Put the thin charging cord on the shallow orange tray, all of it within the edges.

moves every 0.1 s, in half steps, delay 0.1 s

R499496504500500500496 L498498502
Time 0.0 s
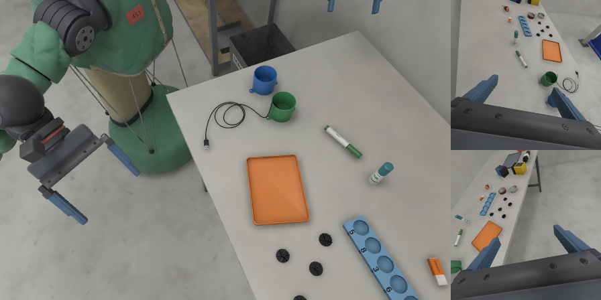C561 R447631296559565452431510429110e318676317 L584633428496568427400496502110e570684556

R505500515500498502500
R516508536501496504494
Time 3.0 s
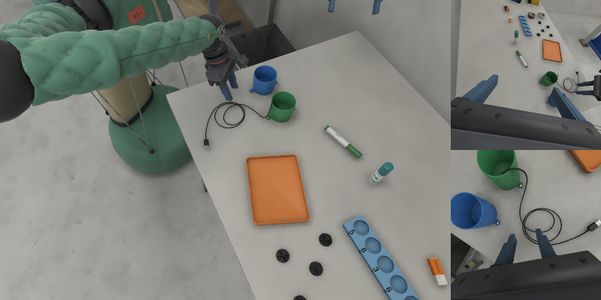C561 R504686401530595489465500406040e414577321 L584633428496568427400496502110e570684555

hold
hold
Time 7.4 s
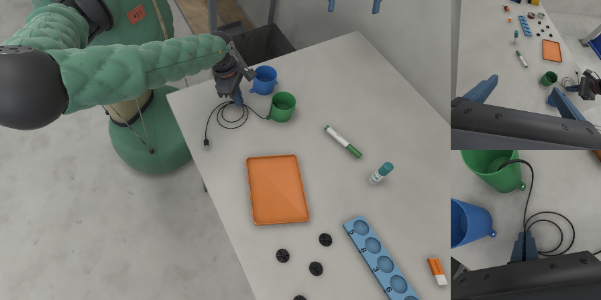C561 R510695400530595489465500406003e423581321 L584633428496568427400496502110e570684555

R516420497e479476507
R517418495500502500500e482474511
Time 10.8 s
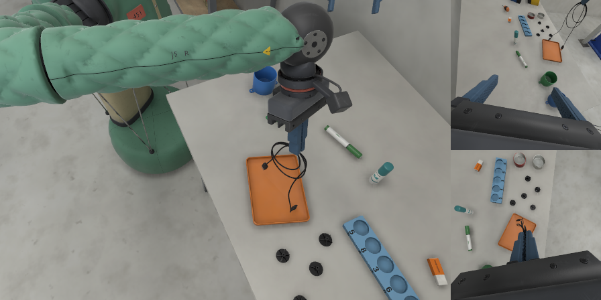C561 R532627319511592464428482433003e400574320 L584633428496568427400496502110e570684555

R499496504
hold
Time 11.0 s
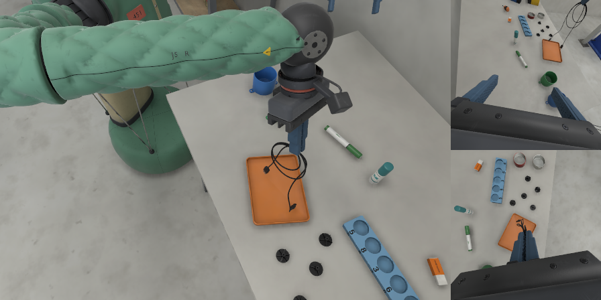C561 R532627318511592464428482433003e400574320 L584633428496568427400496502110e570684555

R499496504
hold
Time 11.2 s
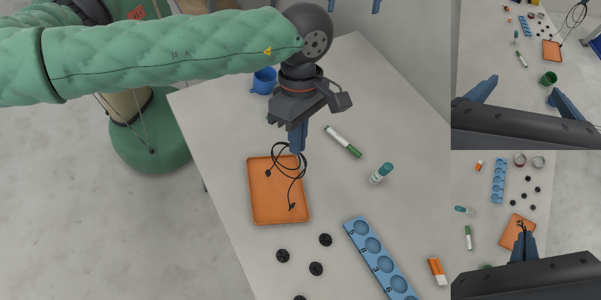C561 R532627319511592464428482433003e400574320 L584633428496568427400496502110e570684555

hold
hold
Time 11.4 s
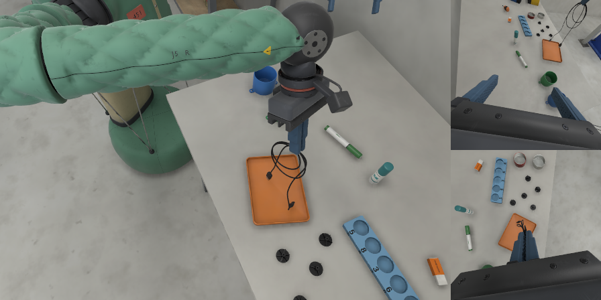C561 R532627319511592464428482433003e400574320 L584633428496568427400496502110e570684555

hold
hold
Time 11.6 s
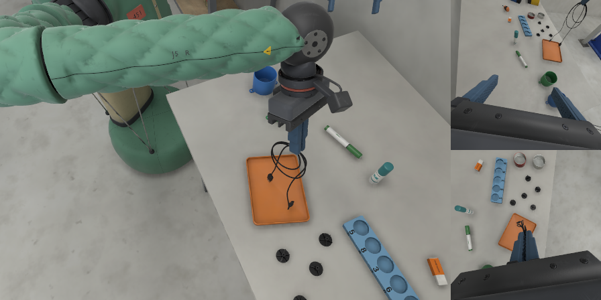C561 R532627319511592464428482433003e400574320 L584633428496568427400496502110e570684555

hold
hold
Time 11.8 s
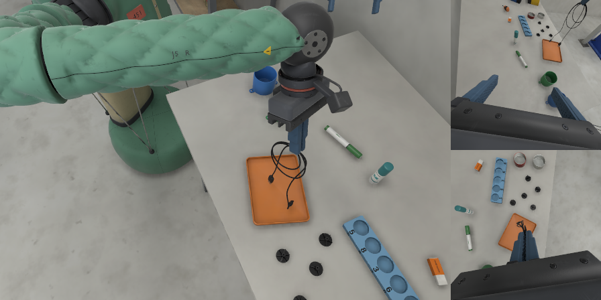C561 R532627319511592464428482433003e400574320 L584633428496568427400496502110e570684555

hold
hold
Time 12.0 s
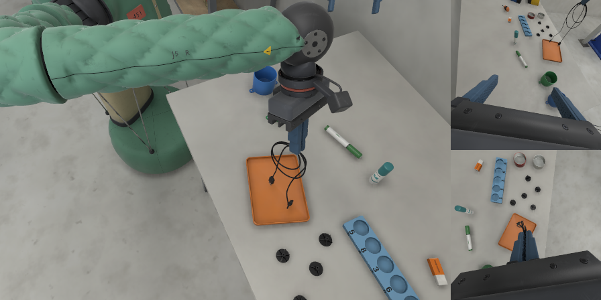C561 R532627319511592464428482433003e400574320 L584633428496568427400496502110e570684555

hold
hold
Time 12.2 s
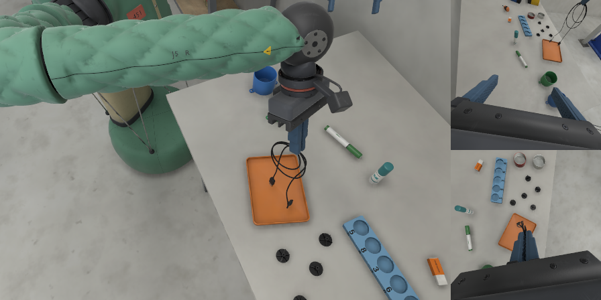C561 R532627319511592464428482433003e400574320 L584633428496568427400496502110e570684555

hold
hold
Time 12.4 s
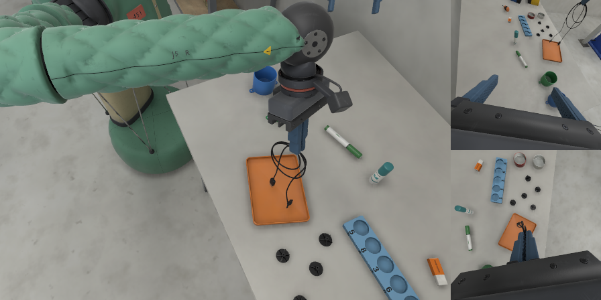C561 R532627319511592464428482433003e400574320 L584633428496568427400496502110e570684555

hold
hold
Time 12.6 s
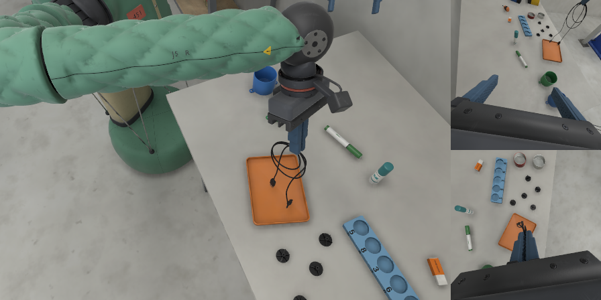C561 R532627319511592464428482433003e400574320 L584633428496568427400496502110e570684555

hold
hold
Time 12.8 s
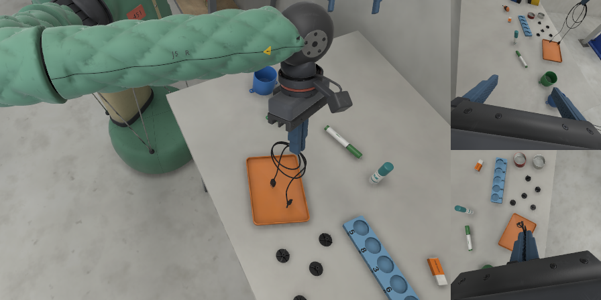C561 R532627319511592464428482433003e400574320 L584633428496568427400496502110e570684555

hold
hold
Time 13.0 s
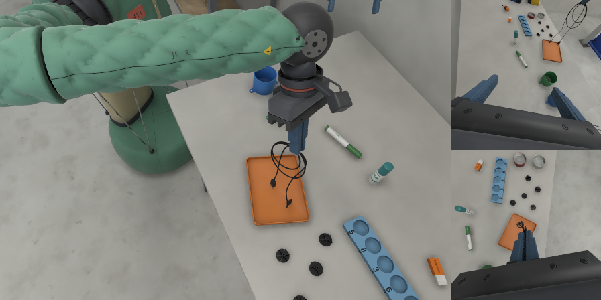C561 R532627319511592464428482433003e400574320 L584633428496568427400496502110e570684555

hold
hold
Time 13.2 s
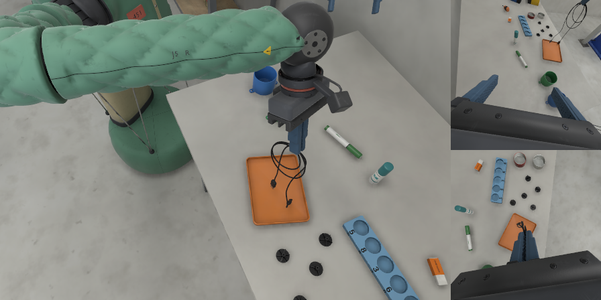C561 R532627319511592464428482433003e400574320 L584633428496568427400496502110e570684555

hold
R498512502500502500500
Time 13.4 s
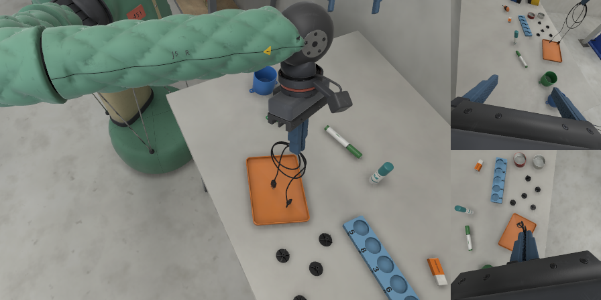C561 R532627319511592464428482433003e400574320 L584633428496568427400496502110e570684555

R499532504
R499552504
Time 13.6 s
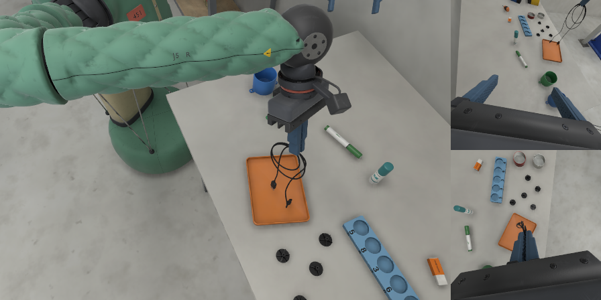C561 R532629319511592464428482433003e400574320 L584633428496568427400496502110e570684555

R497564505e522530484
R495570505502502502500e522532484
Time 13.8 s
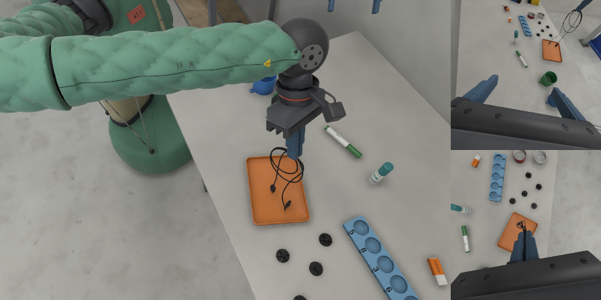C561 R532636319511592464428482433003e401575319 L584633428496568427400496502110e570684555

R497570505502504500500e524530486
R497570505502508498500
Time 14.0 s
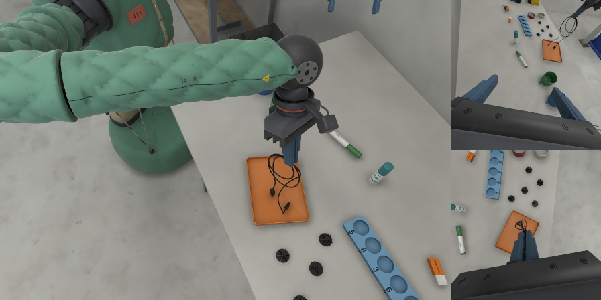C561 R532644320510593464427483434003e401578317 L584633428496568427400496502110e570684555

R496566503501514494500
R496570503503518491500
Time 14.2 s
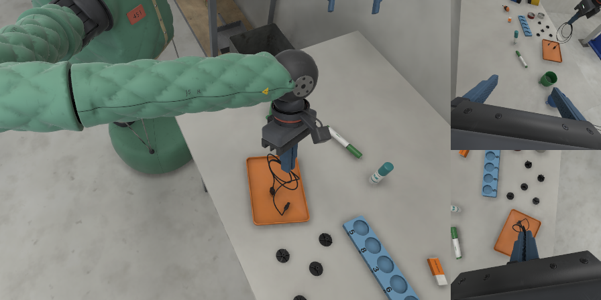C561 R532651320510593464424484437003e402581316 L584633428496568427400496502110e570684555

R498568500503520491500
R502570500503520493500e533532491
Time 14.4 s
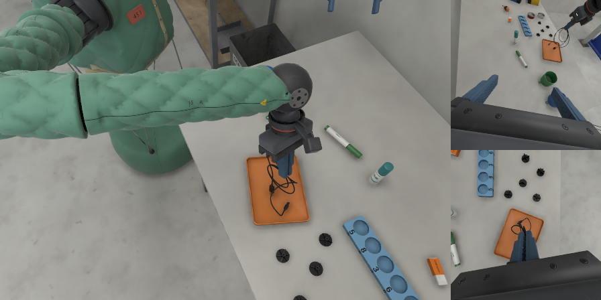C561 R532659320511593465420487442003e403583315 L584633428496568427400496502110e570684556

R506566501501518494500e537532492
R514560502501518492500
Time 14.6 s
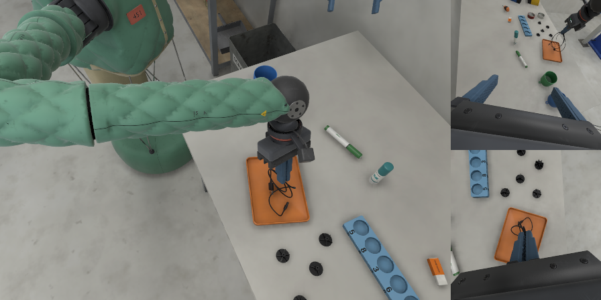C561 R532667319510593465415489448003e405586314 L584633428496568427400496502110e570684555

R523548502501518492500
R527538504501516494500
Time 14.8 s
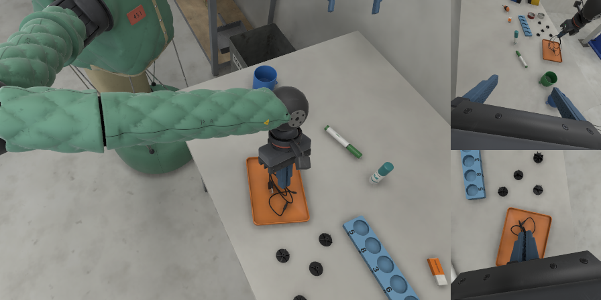C561 R534674319511593464412492454003e407588313 L584633428496568427400496502110e570684555

R531534505503514493500
R529534503503516493500
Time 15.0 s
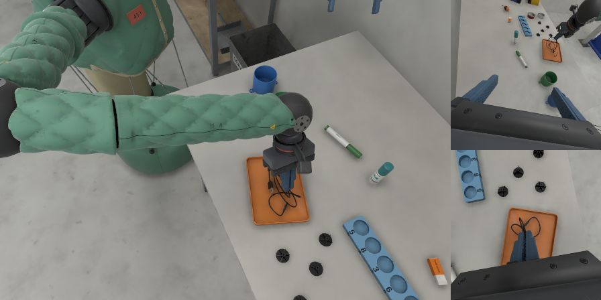C561 R538678320510593464409494459003e412589314 L584633428496568427400496502110e570684555

R525536502501516494500
R514536502499512496500
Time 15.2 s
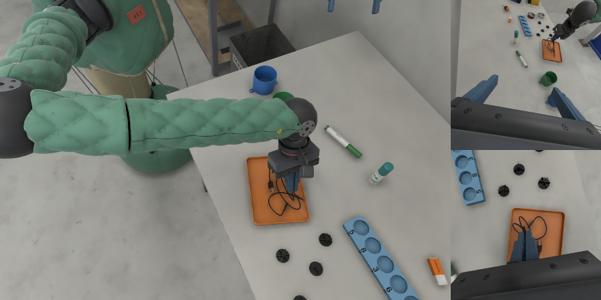C561 R541682320510593465407497464003e416590314 L584633428496568427400496502110e570684555

R504536501499508496500e530528495
R498532500501506496500
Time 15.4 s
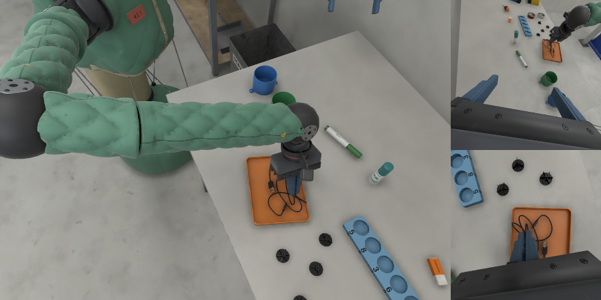C561 R542686320510593464405498468003e419592315 L584633428496568427400496502110e570684555

R492532499502506498500
R492528499500504498500
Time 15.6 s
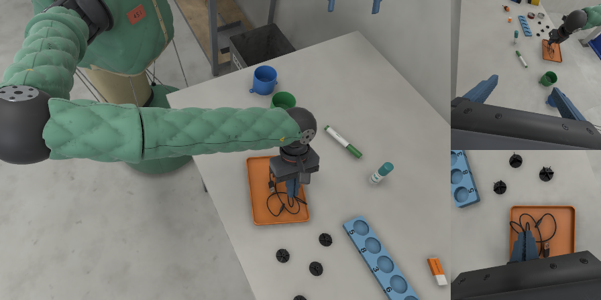C561 R542690320510593465405499470003e419594314 L584633428496568427400496502110e570684556

R494520501500504498500
hold
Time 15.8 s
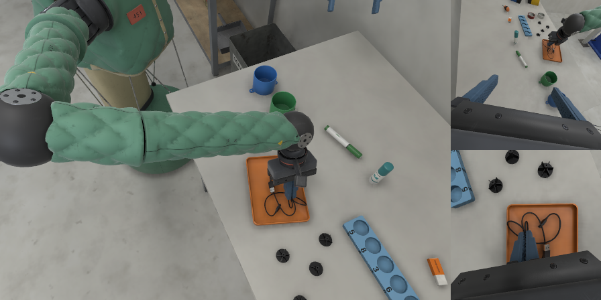C561 R541693319510593464404500472003e420595313 L584633428496568427400496502110e570684556

hold
hold
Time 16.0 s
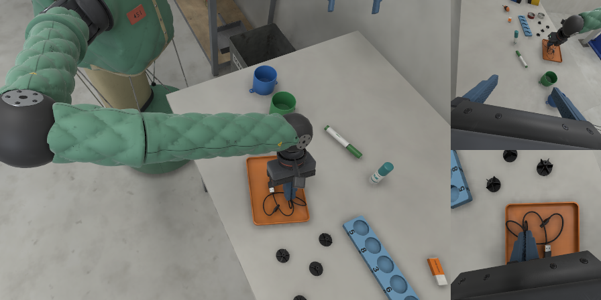C561 R541694320510593464404500472003e420596313 L584633428496568427400496502110e570684556

hold
R498498500
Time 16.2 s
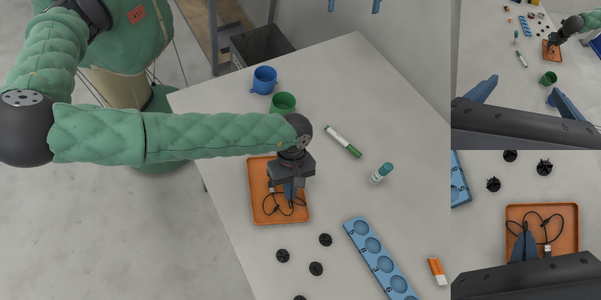C561 R541694320510593464404500472003e420596313 L584633428496568427400496502110e570684556

hold
R496498501
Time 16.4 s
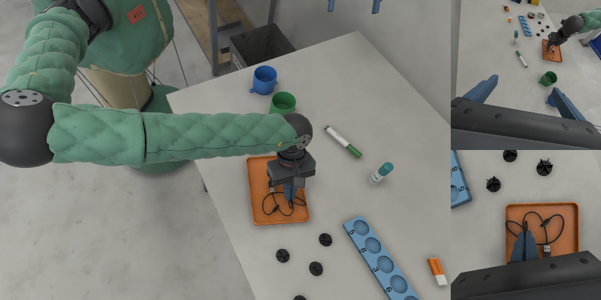C561 R541694319510593464404500472003e420596313 L584633428496568427400496502110e570684556

hold
hold
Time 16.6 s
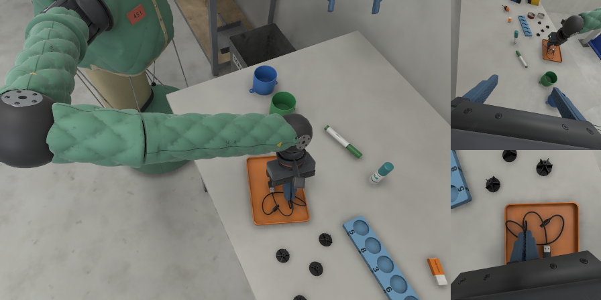C561 R541695319510593464404500472003e420596313 L584633428496568427400496502110e570684555

hold
hold
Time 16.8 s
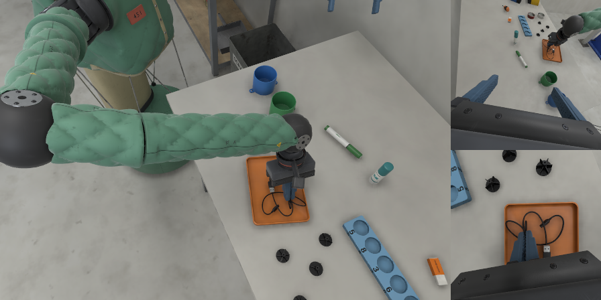C561 R541694319510593464404500472003e420596313 L584633428496568427400496502110e570684556

hold
R490498500
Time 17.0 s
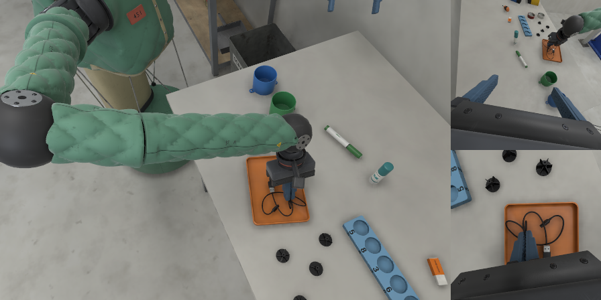C561 R541694319510593464404500472003e420596313 L584633428496568427400496502110e570684556

R482498499
R475498498
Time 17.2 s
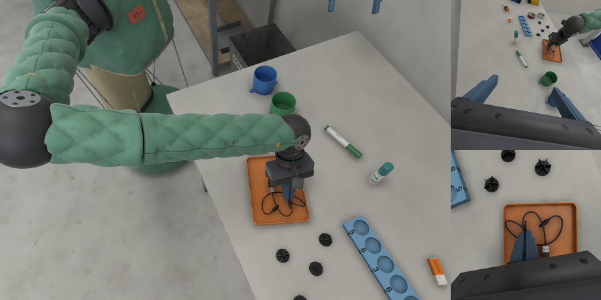C561 R539695319510593464404500472003e418596312 L584633428496568427400496502110e570684555

R477498498
hold
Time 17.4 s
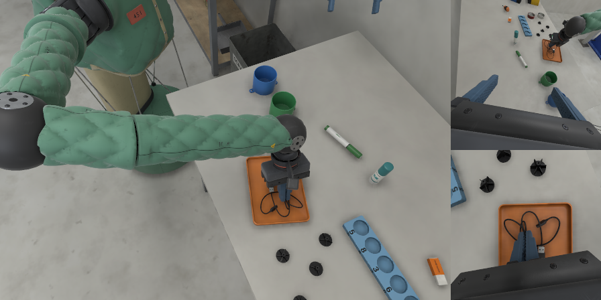C561 R537695319510593464404500472003e417596312 L584633428496568427400496502110e570684556

R496496501
hold
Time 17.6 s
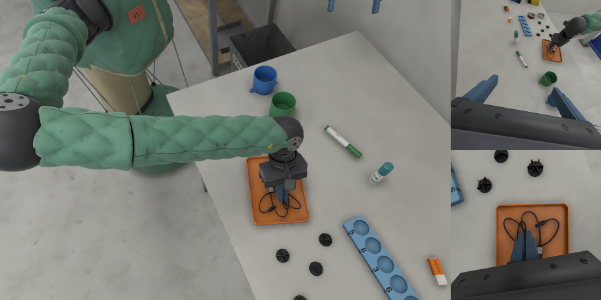C561 R536695319510593464404500472003e415596312 L584633428496568427400496502110e570684556

hold
hold
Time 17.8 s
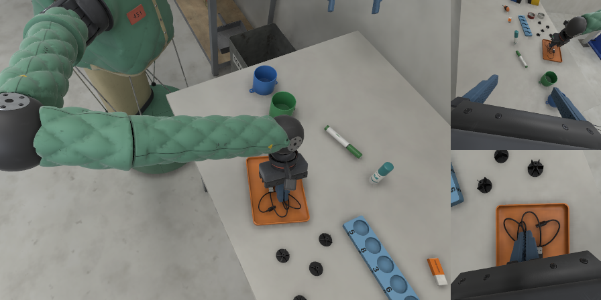C561 R536695319510593464404500472003e415596312 L584633428496568427400496502110e570684556

hold
R498496502500500500517
hold
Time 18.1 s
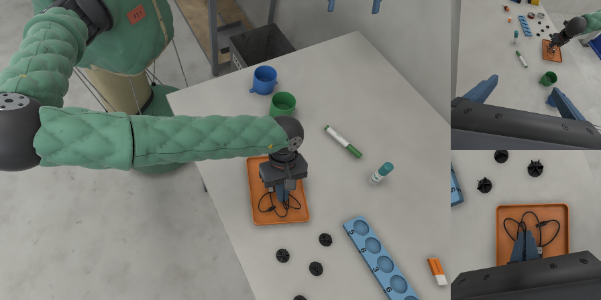C561 R536695319510593464404500472003e415596312 L584633428496568427400496502110e570684556

hold
hold
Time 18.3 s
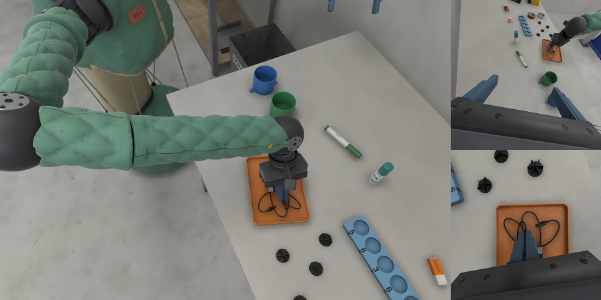C561 R536695319510593464404500472011e415596312 L584633428496568427400496502110e570684555

R498496500
R498490502
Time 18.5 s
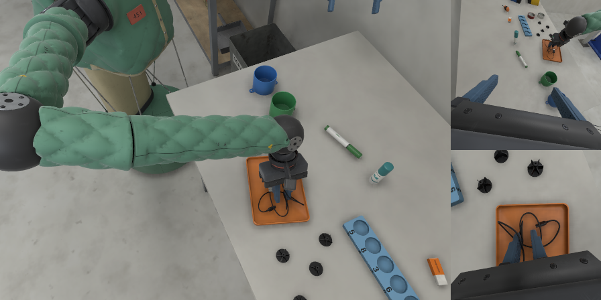C561 R536695319510593464404500472020e415596312 L584633428496568427400496502110e570684555

R497480505
R495464509
